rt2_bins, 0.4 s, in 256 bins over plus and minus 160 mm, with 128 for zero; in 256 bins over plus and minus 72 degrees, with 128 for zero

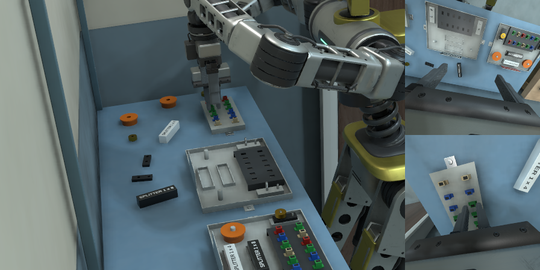R 337 -390 52, 0 0 -100, 100 0 0, 18. L 400 58 303, 0 0 -100, 0 100 0, 110. Base. Camera 579 1427 897, -10 -88 -46, -98 16 -10

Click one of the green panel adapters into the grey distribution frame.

0 129 129 123 128 128 128 213 128 128 128 128 128 128 0 128 128 128
